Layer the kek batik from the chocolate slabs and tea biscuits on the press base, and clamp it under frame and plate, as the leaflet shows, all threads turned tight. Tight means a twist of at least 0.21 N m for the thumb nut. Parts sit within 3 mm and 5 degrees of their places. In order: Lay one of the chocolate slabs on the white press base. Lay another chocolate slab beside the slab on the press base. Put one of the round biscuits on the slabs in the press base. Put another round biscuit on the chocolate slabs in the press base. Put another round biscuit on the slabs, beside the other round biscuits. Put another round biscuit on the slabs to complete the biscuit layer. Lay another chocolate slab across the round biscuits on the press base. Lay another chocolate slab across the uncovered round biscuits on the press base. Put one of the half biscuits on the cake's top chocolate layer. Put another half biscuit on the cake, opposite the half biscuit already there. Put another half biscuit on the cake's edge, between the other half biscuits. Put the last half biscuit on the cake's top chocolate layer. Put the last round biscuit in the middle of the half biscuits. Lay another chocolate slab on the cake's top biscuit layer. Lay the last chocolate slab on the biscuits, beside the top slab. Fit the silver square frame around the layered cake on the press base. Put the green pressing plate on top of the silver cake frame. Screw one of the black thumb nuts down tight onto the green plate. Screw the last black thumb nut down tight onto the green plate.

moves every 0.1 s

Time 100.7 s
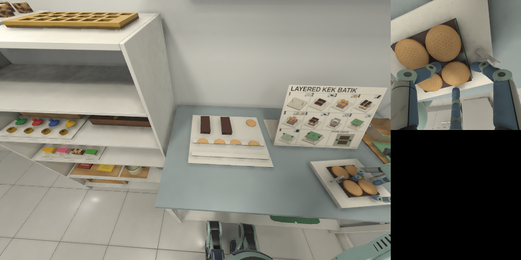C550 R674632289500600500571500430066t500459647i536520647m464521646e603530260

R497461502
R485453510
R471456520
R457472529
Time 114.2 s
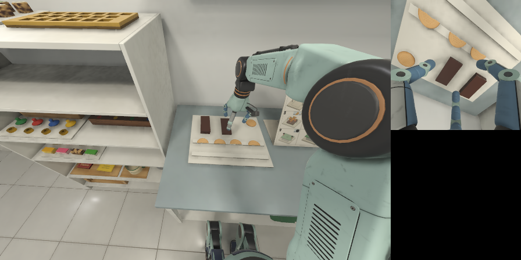C550 R544611360501600500400501500089t500447646i545526646m455526646e552523276

R441502534500501501500
R441503534500501501500
R443506533501501501500
R453521527501501501500
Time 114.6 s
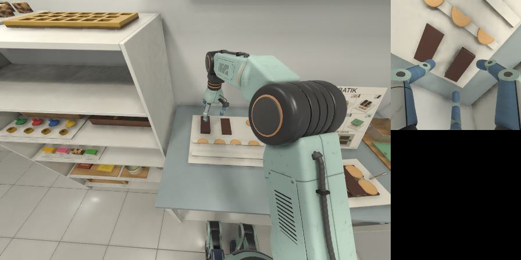C550 R520613374501600500400501502089t500447646i545526646m455526646e541537289

R466535520
R481539512
R493533505
R500519500
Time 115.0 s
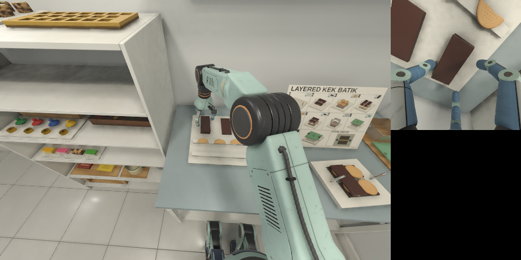C550 R513626378500600500400500502089t500447646i545526646m455526646e536547297

hold
hold
hold
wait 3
R501508499
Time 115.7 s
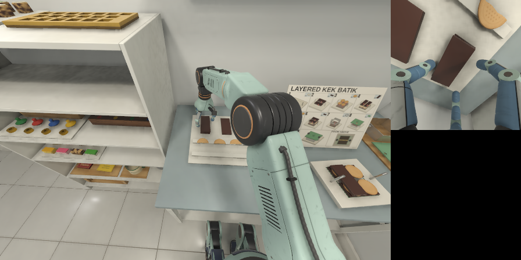C550 R513628378500600500400500502089t500447646i545526646m455526646e536547297

R502515498
R502517498
R501514499
R500507500
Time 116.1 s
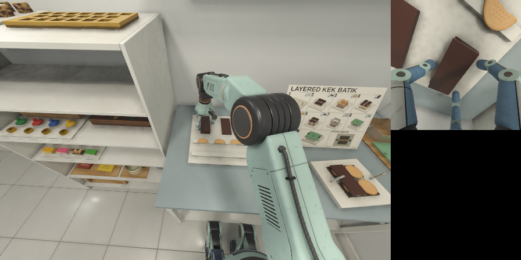C550 R513634377500600500400500502089t500447646i545526646m455526646e536548297

R500502500
hold
hold
Rt500512500i490494500m510494500
Rm511494500
